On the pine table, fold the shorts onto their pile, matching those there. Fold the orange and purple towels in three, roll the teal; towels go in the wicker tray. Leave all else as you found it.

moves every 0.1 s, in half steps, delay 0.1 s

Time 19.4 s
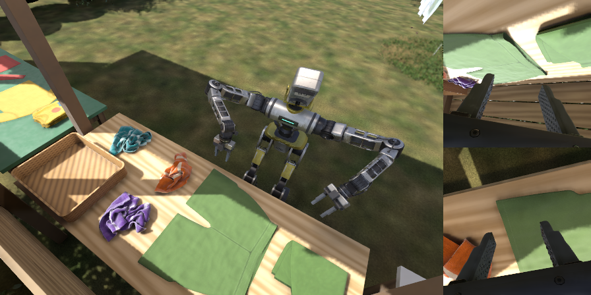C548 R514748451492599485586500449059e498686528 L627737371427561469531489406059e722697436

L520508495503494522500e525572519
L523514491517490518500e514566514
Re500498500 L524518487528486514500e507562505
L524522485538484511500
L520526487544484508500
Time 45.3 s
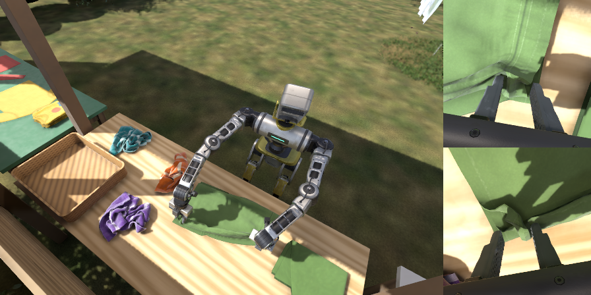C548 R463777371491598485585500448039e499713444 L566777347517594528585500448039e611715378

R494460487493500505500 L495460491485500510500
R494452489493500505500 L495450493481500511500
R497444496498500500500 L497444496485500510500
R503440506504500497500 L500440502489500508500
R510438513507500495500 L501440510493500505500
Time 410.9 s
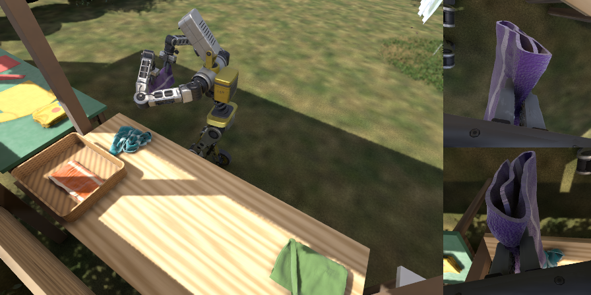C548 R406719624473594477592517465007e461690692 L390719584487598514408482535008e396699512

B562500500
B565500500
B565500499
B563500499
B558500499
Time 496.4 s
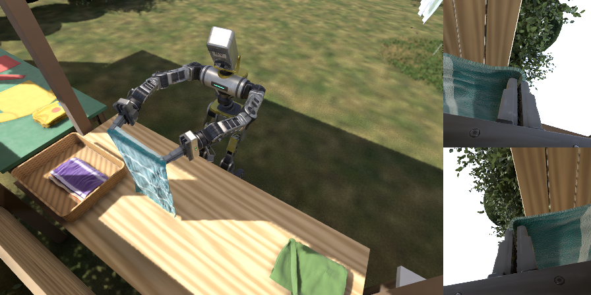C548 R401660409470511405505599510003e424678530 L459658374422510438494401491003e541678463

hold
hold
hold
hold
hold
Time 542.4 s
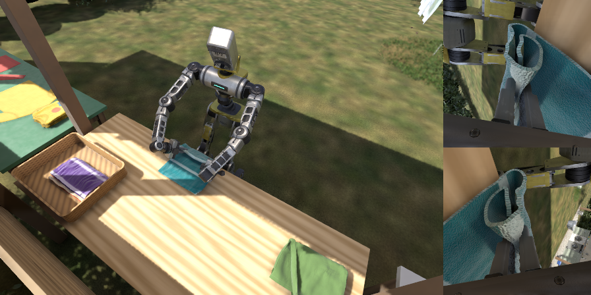C548 R459774484569559541534423554007e428719530 L498774460508560579467577445008e540714465

hold
hold
hold
R500502500496498503500 L500504500498500500500
R500506500495498505500 L500508500492502503500
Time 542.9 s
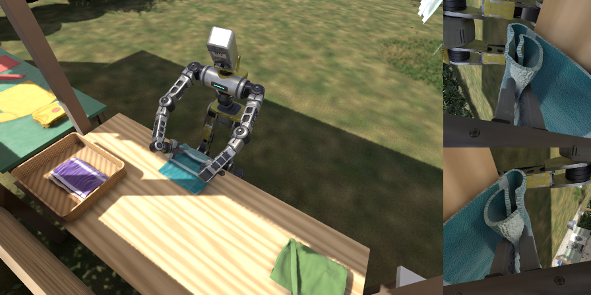C548 R459774484568561541534424556007e427719530 L498775460508561579466576444008e540714465

R500512500491498507500e481490511 L500512500487502506500e525482489
R500516500488498512500 L502514500483502506500
R500518500484498512500 L500518500481502509500
R498520498482498513500 L498520498481502511500
R495520497482498513500 L497520496481502511500
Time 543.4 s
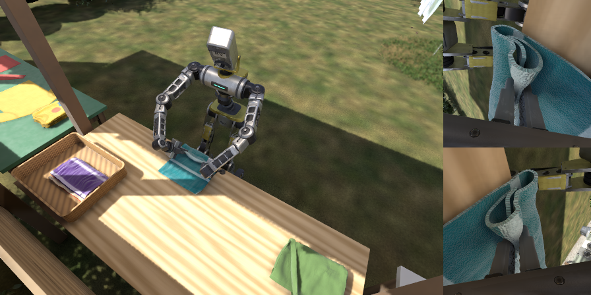C548 R459778484561572534540435565007e421717534 L498779460505573568460564435008e549710462

R497518494483500510500 L497516494483500508500
R495512491489500508500 L494510489489500506500
R490510485493500505500 L492510483492500503500
R487510480 L489510479
R487510480 L489510479
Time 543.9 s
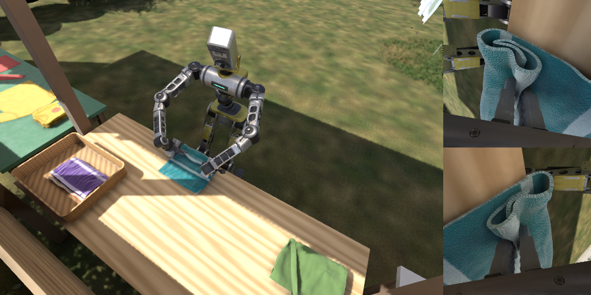C548 R457780481557577527543443571008e420716535 L496780457502578562457557430008e550709461

R487510482 L489510479
R487510482 L489510479496500503500
R487510480 L489510479
R487510480497500505500 L489510481
R487510482 L489510481
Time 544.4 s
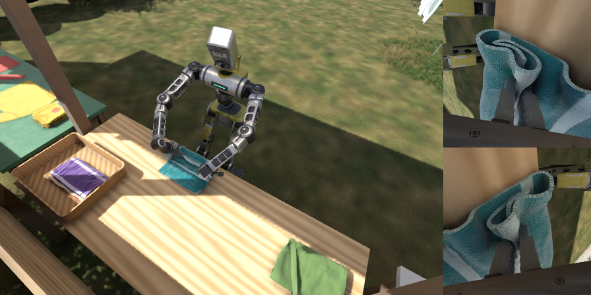C548 R455780477557577527543443571008e424716531 L494780453501579561456556429008e545710462

R488510484 L492508483
R490510485 L492508485
R492510489 L494510489
R495510493
hold
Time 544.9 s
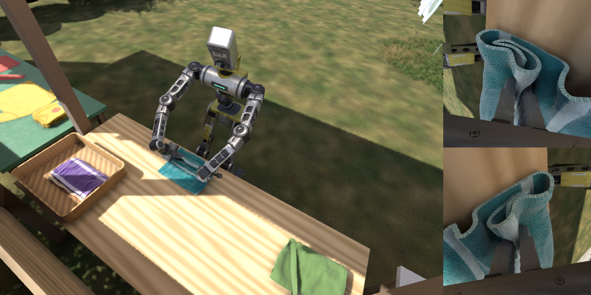C548 R453780475557578527543444571008e428716528 L492780450501579561456556429008e539712464

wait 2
R495506497 L497504496
R495502497 L497500496
R498496498500502500500 L499494496500500500500
R498490500502502500500 L500490500502500498500
R503488508506500497500 L503486506505498495500
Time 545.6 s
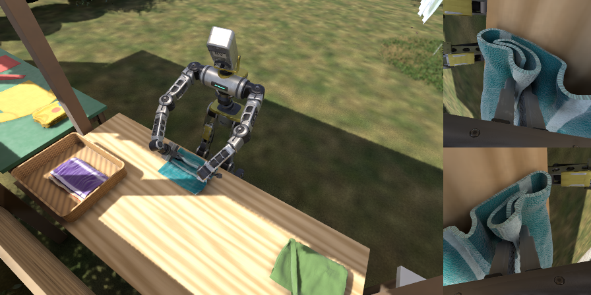C548 R453779474557578527543444570007e428715528 L492779450502579562456556430008e539711464

R508486513509500495500 L508486513509500495500
R510490517511500492500 L512490516511500492500
R513494518513500492500 L511496519513500492497
R513498518513500492500 L511498519513500492500
R510498517511500492500 L511498519511500494500
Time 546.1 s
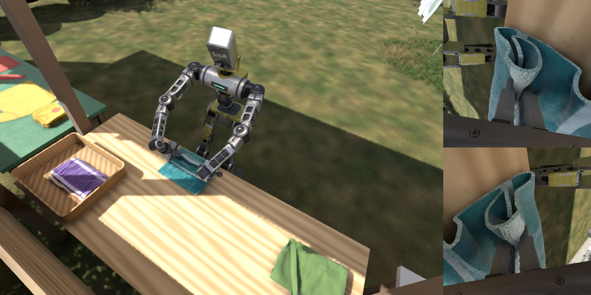C548 R455776478561572534540435565007e428716528 L494776454506572569460565435007e539712465

R508498515507500495500 L510498515507500495500
R506500511506500497500 L508500511506500497500
R503500506504500497500 L503500506504500497500
hold
hold
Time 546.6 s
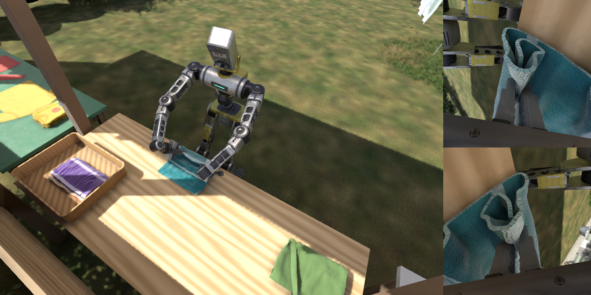C548 R457776481563568538538431561007e428717529 L496776457508569572463569438007e540713465

hold
R500496502 L500496502502500500500
R500490502502500498500 L500490502504500497500
R500486502504500497500 L502486502504500497500e498488498
R503486504506500497500 L503484504506500497500
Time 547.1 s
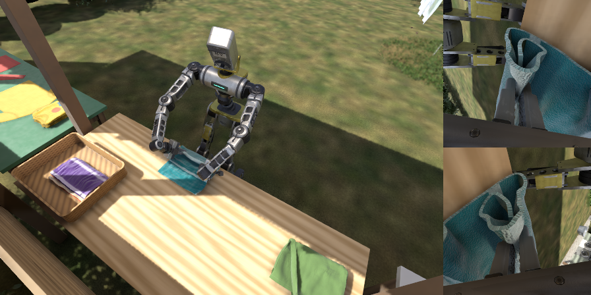C548 R457774481564567538537430561007e428717529 L496774457509568573463570439007e539713465

R505488507505500495500 L505488507508498497500
R508494511507502495500e494496503 L506494511508498497500
R510498515507502493500 L510498515508498497500
R511500519507502493500 L513498518510498499500
R511500519507502493500 L513500518510498499500
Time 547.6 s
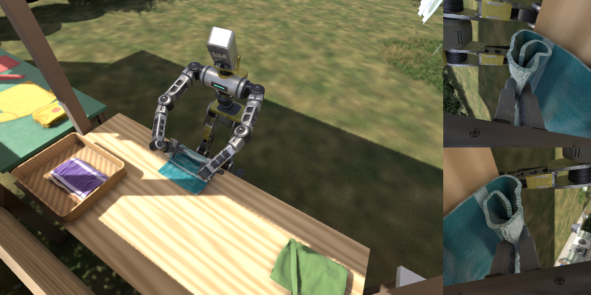C548 R459772484567562541534425557007e426717530 L498772459509563577465575443007e541711464

R510502517505502495500 L511504519508498497500
R508506515505502495500 L508506515506498497500
R506510513 L506508511506500497500
R505510509504500497500 L505510509
R503508506 L503508508504500497500
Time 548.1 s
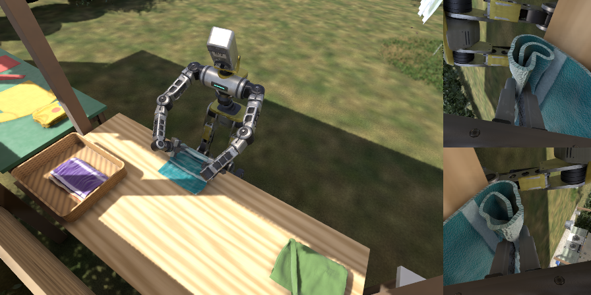C548 R461774488570557542532421553007e424720533 L500774464510558581467578447007e545714463

R502504502 L502504502
hold
hold
L500500502
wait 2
R500500498 L500500498
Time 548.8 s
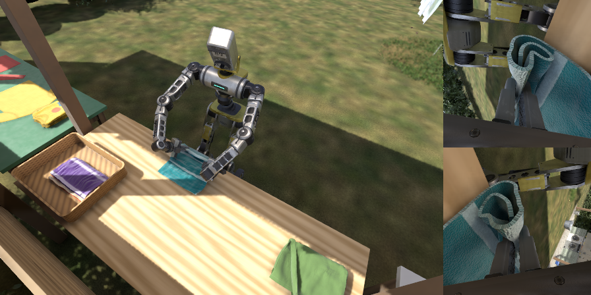C548 R461775488570557543532421552007e424720533 L501775464510558581468579448007e545714463

R497500496 L497500496
R497502494 L497502494
R495504493 L495504493
R495504493 L495504493
R495504493 L495504493
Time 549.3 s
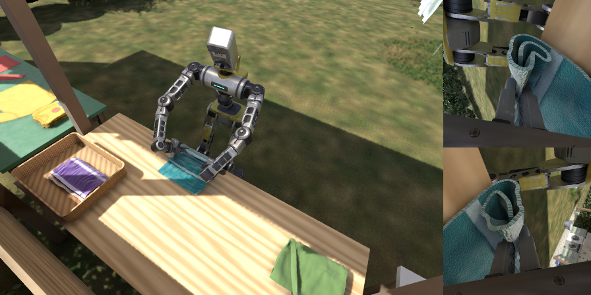C548 R461775487570557543532421553007e426720531 L500775463510558581468579448007e542715464

R497502494 L497502494
R497502496 L497502496
hold
hold
R500500500 L500500500
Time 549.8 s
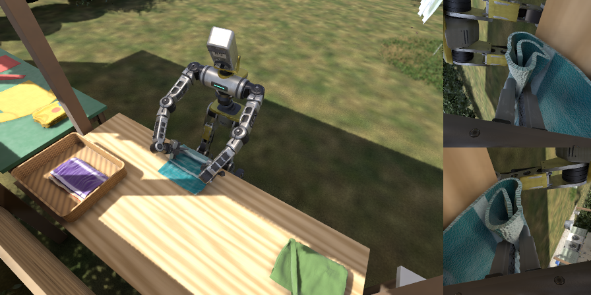C548 R460775485570557543532421552007e429720530 L499776461510558581468579448007e538716466

hold
hold
R498500498 L500500498500500500500
R497498496500500500500 L497498496498500500500
R497498494498500500500 L497498494
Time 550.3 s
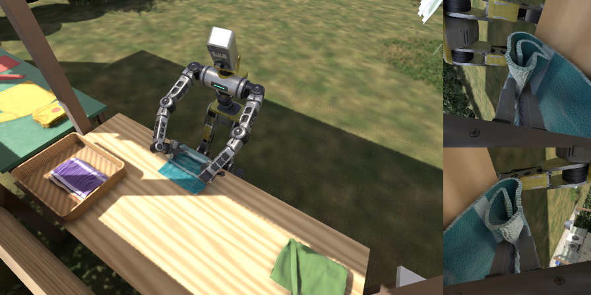C548 R460776485570557543532421552007e430720529 L499776461510558581468579448007e538716466

R497498492498500502500 L497498492498500500500
R495498491498500502500 L495498493498500502500
R495496493498500500500 L495496493
R497498494498500500500 L495498495498500500500
R497500496
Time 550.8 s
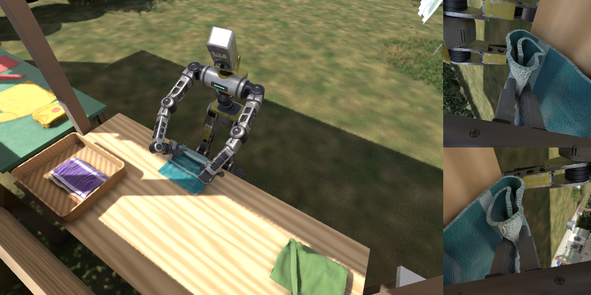C548 R458775483569559542533423554007e431719528 L498775459509560580467577446007e535716467

L500498498
R500500500500500500500
hold
hold
R500496500 L500498502
